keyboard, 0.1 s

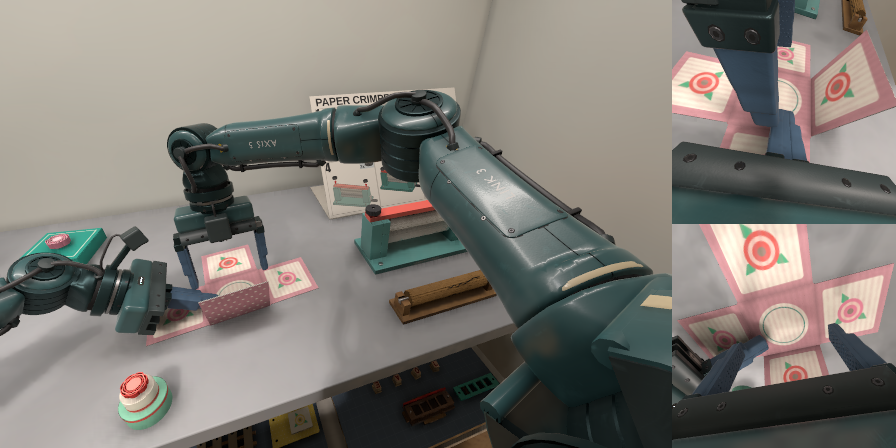R -182 343 377, 7 99 -15, 91 0 41, 104. L -213 380 341, 76 55 35, 41 1 -91, 0. Base. Camera 396, 0 55 84, 100 0 0

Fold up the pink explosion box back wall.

R> a1 r2 w3 z6
